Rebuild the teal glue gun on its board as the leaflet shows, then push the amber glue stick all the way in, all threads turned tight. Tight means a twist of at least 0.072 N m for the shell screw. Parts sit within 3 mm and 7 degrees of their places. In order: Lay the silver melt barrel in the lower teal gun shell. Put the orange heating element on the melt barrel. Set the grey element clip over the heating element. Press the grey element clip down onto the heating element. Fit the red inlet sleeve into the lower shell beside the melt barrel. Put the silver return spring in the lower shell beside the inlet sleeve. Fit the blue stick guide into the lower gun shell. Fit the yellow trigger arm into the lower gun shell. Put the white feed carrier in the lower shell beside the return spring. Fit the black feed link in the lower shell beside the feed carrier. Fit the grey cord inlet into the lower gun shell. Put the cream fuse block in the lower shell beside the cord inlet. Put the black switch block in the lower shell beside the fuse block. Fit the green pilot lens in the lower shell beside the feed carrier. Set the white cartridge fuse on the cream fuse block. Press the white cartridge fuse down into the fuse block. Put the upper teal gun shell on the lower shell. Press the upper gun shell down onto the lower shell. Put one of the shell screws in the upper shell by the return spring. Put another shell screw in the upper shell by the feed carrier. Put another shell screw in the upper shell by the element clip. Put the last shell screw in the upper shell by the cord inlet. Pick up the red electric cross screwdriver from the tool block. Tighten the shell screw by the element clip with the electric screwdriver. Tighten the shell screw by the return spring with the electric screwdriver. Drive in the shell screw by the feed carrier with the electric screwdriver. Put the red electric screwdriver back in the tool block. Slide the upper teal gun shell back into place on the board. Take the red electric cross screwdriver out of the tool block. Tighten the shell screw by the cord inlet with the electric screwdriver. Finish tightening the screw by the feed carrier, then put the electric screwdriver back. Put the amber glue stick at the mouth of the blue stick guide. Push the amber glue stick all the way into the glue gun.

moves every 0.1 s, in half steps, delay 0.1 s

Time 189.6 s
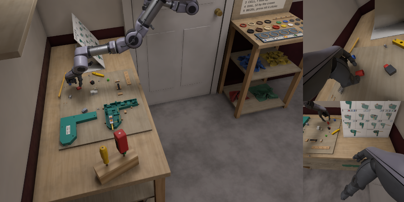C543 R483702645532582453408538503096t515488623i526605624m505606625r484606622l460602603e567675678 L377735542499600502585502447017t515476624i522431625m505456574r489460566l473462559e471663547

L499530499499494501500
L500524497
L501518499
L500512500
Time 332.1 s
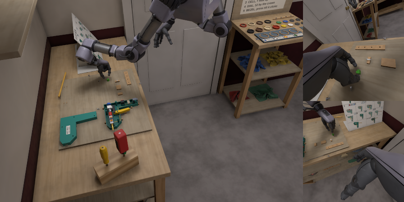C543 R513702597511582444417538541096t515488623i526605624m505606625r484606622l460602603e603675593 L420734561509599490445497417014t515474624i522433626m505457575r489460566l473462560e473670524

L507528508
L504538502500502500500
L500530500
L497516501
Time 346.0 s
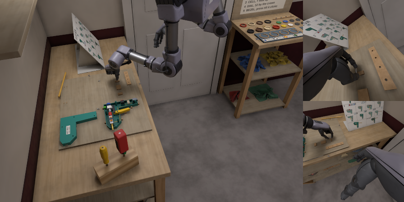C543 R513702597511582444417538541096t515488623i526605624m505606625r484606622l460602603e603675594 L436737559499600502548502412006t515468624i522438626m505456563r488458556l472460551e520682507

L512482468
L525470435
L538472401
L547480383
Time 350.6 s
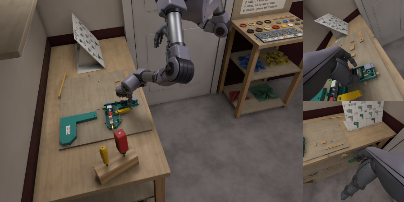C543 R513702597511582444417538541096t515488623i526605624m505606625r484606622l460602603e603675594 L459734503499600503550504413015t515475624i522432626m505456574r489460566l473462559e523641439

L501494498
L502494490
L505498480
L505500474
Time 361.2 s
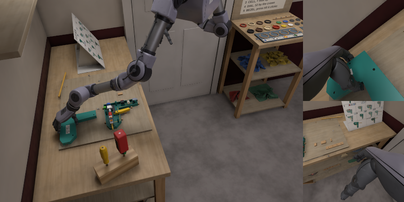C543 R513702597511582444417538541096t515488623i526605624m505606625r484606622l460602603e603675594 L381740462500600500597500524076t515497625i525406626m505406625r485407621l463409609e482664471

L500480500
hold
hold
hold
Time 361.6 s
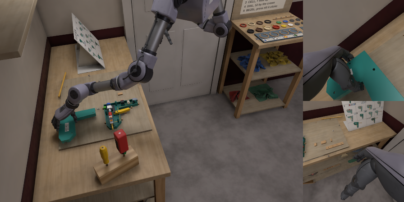C543 R513702597511582444417538541096t515488623i526605624m505606625r484606622l460602603e603675594 L381736462500600500597500524076t515497625i525406626m505406625r485407621l463409609e483662468

L517476506
L541452516
L570450530
L593458542500502500500
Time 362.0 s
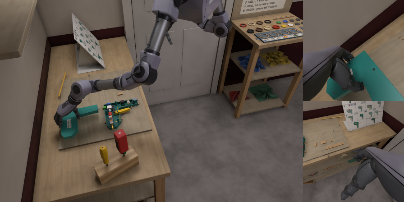C543 R513702597511582444417538541096t515488623i526605624m505606625r484606622l460602603e603675594 L387730465500600500597500525076t515497625i525406626m505406625r485407621l463409609e488660462

L606470548t499479499i500507501
L607478549501502498500
L609486550
L609494550
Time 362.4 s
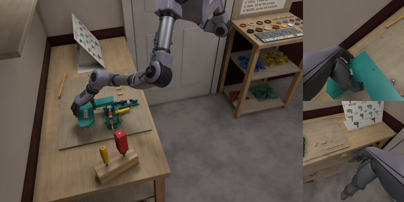C543 R513702597511582444417539541096t515488623i526605624m505606625r484606622l460602603e603675594 L409724475499600499597501523076t515497625i525406626m505406625r485407621l463409609e503651447

L610504548
L602514546501502498500
L580528536
L553536524
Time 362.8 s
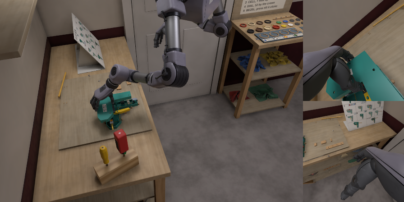C543 R513702597511582444417539541096t515488623i526605624m505606625r484606622l460602603e603675594 L432725485499600499597501523076t515497625i525406626m505406625r485407621l463409609e519652446

L525526512
L507510503
hold
hold
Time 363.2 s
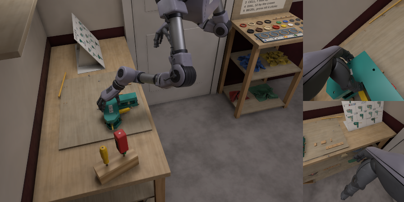C543 R513702597511582444417538541096t515488623i526605624m505606625r484606622l460602603e603675593 L436730487500600499597500522076t515497625i525406626m505406625r485407621l463409609e528657453

L500514500
L500528500
L502528501502500501500
L500518500
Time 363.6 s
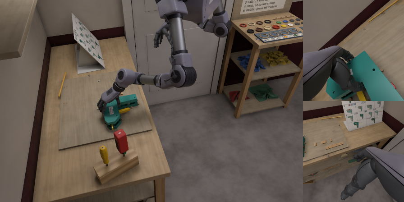C543 R513702597511582444417538541096t515488623i526605624m505606625r484606622l460602603e603675593 L437734487500600500597500522076t515497625i525406626m505406625r485407621l463409609e529659455

L499510497
L500506500
L501504498
L502502496
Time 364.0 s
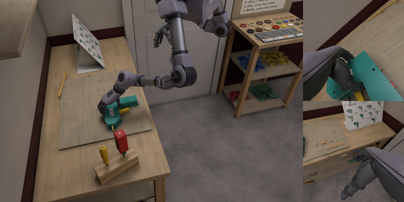C543 R513702597511582444417538541096t515488623i526605624m505606625r484606622l460602603e603675593 L437736487500600500597500522076t514497625i525406626m505406625r485407621l463409609e530661456

L503502497
L505502498t501479500i500507501m500508499
L504502500
L504500502
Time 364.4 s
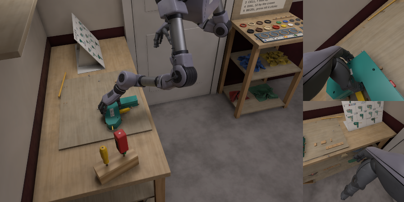C543 R513702597511582444417538541096t515488623i526605624m505606625r484606622l460602603e603675593 L437736487500600500597500522076t515497625i525406626m505406625r485407621l463409609e530660456

L503502503
L500502504
L498502504
L497502503
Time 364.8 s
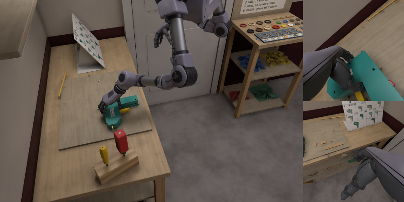C543 R513702597511582444417538541096t515488623i526605624m505606625r484606622l460602603e603675594 L437736487500600500597500522076t515497625i525406626m505406625r485407621l463409609e530661457

L497502501499500502500
L498502499
hold
L500504500
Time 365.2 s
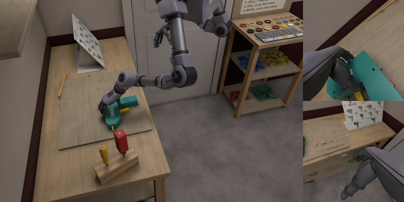C543 R513702597511582444417538541096t515488623i526605624m505606625r484606622l460602603e603675593 L437736487500600500597500522076t515497625i525406626m505407625r485407621l463409609e530661457

hold
hold
L500502500
hold
L500500500500500500500
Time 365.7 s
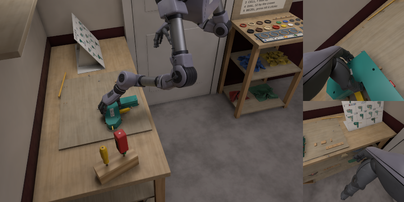C543 R513702597511582444417538541096t515488623i526605624m505606625r484606622l460602603e603675593 L437736487500600500597500522076t515497625i525406626m505406625r485407621l463409609e530661457

hold
hold
hold
L500500500500500500500
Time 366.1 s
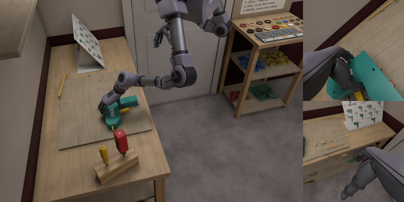C543 R513702597511582444417538541096t515488623i526605624m505606625r484606622l460602603e603675593 L437736487501600500597499522076t515497625i525406626m505406625r485407621l463409609e530661457

hold
hold
hold
Lt502480500i500506501m500507500r500506501
Lt501490500i500503500m500503500r500503500
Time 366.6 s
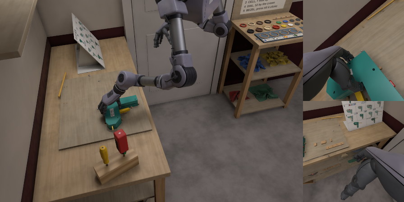C543 R513702597511582444417538541096t515488623i526605624m505606625r484606622l460602603e603675594 L437736487501600501597499522076t515497625i525406626m505406625r485407621l463409609e529661456

Lt499500500i500501500m500501500r500500499
Lt499501500i500499500m500499500r500499500l500499500
Lr500499500
Lt500500501i500499500m500499500r500499500l500498499
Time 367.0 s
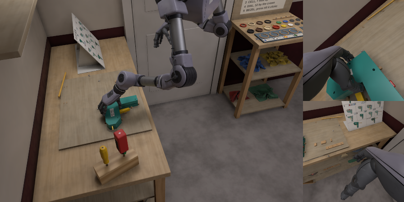C543 R513702597511582444417538541096t515488623i526605624m505606625r484606622l460602603e603675594 L437736487501600500597499522080t515500625i525405626m505405625r485405621l463409609e529661456

Lt500501500i500498500m500498500r500498500l499497499
Lt500506500i500495500m500494500r499494500l499494497
Lt500508499i501493499m500493500r499492500l498492496
Ll498493497
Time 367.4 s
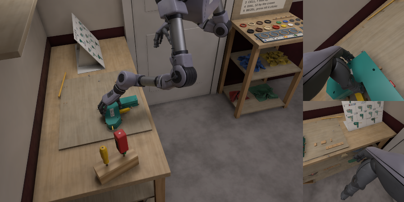C543 R513702597511582444417538541096t515488623i526605624m505606625r484606622l460602603e603675593 L437736487501600500597499522088t514504625i525400626m505401625r485401621l462407608e530661456

Lt501503499r500498500
hold
Li500501500
L500494500t500501500
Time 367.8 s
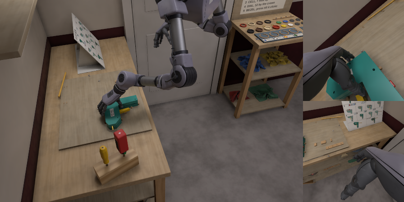C543 R513702597511582444417538541096t515488623i526605624m505606625r484606622l460602603e603675593 L437736487501600500597499522096t515508624i526397625m505398625r484397621l461401605e530661457

L500486500499500502500
L500474500498500504500
L502464501
L500468500
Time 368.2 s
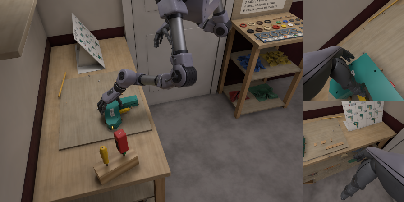C543 R513702597511582444417538541096t515488623i526605624m505606625r484606622l460602603e603675594 L437732487499600500597501522096t515509624i526398625m505398625r484397621l461401605e530659455

hold
L500498500
hold
hold
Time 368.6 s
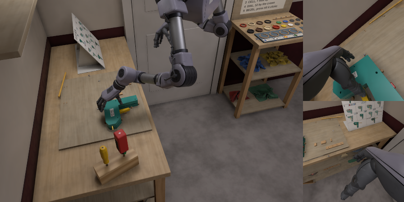C543 R513702597511582444417538541096t515488623i526605624m505606625r484606622l460602603e603675594 L437729487499600500597501522096t515509624i526398625m505398625r484397621l461401605e529657452

L511498509499500502500
L528498526498500504500
L541500536498500505500
L542500539499500506500
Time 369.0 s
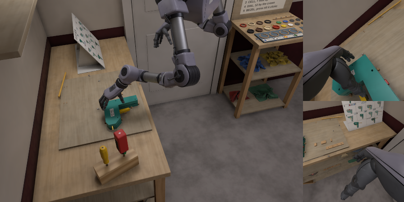C543 R513702597511582444417538541096t515488623i526605624m505606625r484606622l460602603e603675593 L441729491497600499597503522096t515509624i526398625m505398625r484397621l461401605e533658455

L540498538499500506500
L541500536499500506500
L537502534
L528506526499500502500
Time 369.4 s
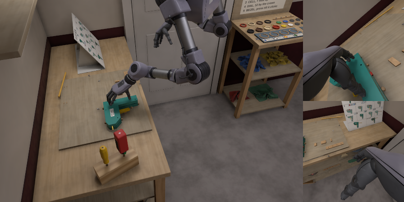C543 R513702597511582444417538541096t515488623i526605624m505606625r484606622l460602603e603675593 L450729499493600498597508522096t515509624i526398625m505398625r484397621l461401605e546663466

L515506516
L506508505
hold
L500502500
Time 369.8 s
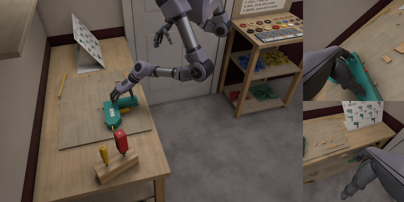C543 R513702597511582444417538541096t515488623i526605624m505606625r484606622l460602603e603675593 L452730502492600497597508522096t515509624i526398625m505398625r484397621l461401605e552665473

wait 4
L500502500
L500504500
L500504500
L500504500
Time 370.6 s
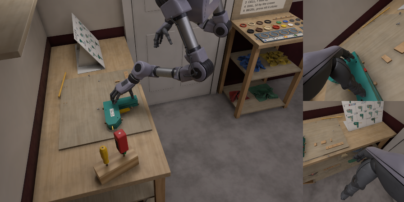C543 R513702597511582444417538541096t515488623i526605624m505606625r484606622l460602603e603675594 L452731502492600498597508522096t515509624i526398625m505398625r484397621l461401605e551665473

L500504500
hold
L501504503
Lt500499500
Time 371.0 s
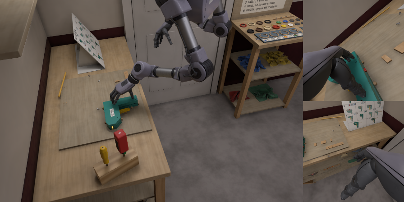C543 R513702597511582444417538541096t515488623i526605624m505606625r484606622l460602603e603675593 L452731502493600498597508522096t515510624i526398625m505398625r484397621l461401605e551665473

hold
L501504503
Lt501498500
hold
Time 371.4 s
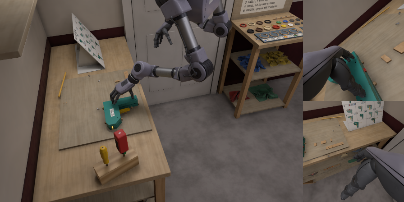C543 R513702597511582444417538541096t515488623i526605624m505606625r484606622l460602603e603675593 L452731502493600498597507522096t514510623i526398625m505398625r484397621l461401605e551665474

Lt503498501
L499502502
Lt503497500
Lt503496500
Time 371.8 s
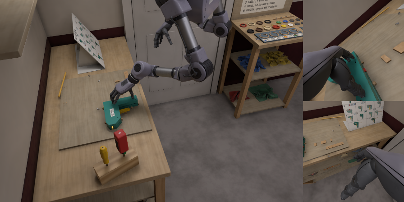C543 R513702597511582444417538541096t515488623i526605624m505606625r484606622l460602603e603675593 L452731502493600498597507522096t514510623i526398625m505398625r484397621l461401605e551665474

Lt503495501
L500502500t500500501
Lt499503500
Lt498503500
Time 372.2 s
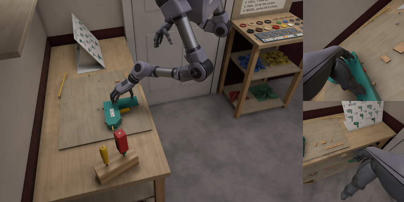C543 R513702597511582444417538541096t515488623i526605624m505606625r484606622l460602603e603675594 L452731502493600498597508522093t517506624i526398625m505398625r484397621l461401605e551666475

Lm500501500
Lt499501500i500499500m500520498r501510501l500502501
Lt500502500i500498500m500542485r503535495l505522505
Lt500503499i500498499m500551462r505558468l511552493
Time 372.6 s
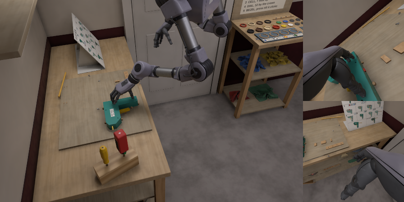C543 R513702597511582444417538541096t515488623i526605624m505606625r484606622l460602603e603675594 L452731502492600498597508522094t515509624i526397625m505404625r484400622l461401605e551666475

Lm500535459r503547450l511557465
Lm500515471r501523458l506534454
hold
Lm500501494r500501493l499499486
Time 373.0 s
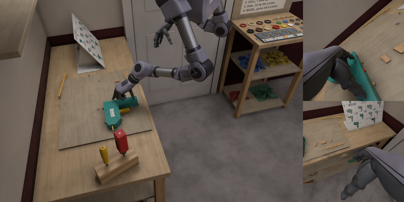C543 R513702597511582444417538541096t515488623i526605624m505606625r484606622l460602603e603675594 L452731502492600498597508522070t515512623i525399626m505456581r489460575l474464575e551666475

Lm500500496r500500495l500499494
L498498499500502500500t500494502i500499500m500500497r500499496
L484490497501520498500t500490502i500502500
L468482494502542495500t500488501i499506500
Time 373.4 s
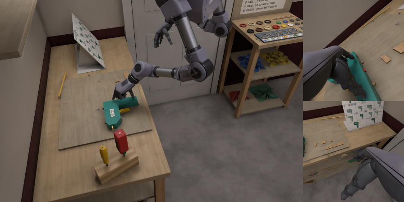C543 R513702597511582444417538541096t515488623i526605624m505606625r484606622l460602603e603675594 L452731502492600498597508522068t515511623i525399626m505456575r489460567l473463560e551665474

L458482492501554492500t500489499i499509499
L455490493502558490500t500491495i499509498
L454500495502560490500t500491491i499509493
L453502492503560493500t500491487i499509489
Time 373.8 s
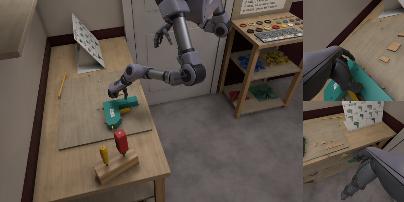C543 R513702597510582444417538541096t515488623i526605624m505606625r484606622l460602603e603675594 L444728501497600501599503486047t515496623i524410625m505457575r489460566l473463560e537658456

L457504494503554493500t500490488i499509486
L461504493501550492500t500490493i499509491
L465504495501544492500t500490497i499509496
L468506494503540493500t500490499i499510499
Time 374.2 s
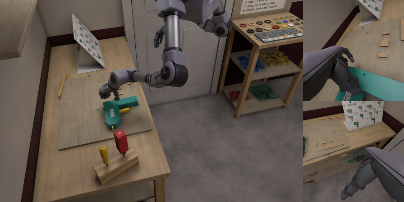C543 R513702597510582444417538541096t515488623i526605624m505606625r484606622l460602603e603675594 L435729500504600502584498446028t515483609i524423610m505457575r489460566l473463560e516649444

L471506496502538495500t500490500i499510500
L471506496501538494500t500501500i500501499
L471508496501540494500t501498499i500503498m500500498r500500498l500500498
L469508497501540494500t500505500i499503500m500500499r500501500l500499500
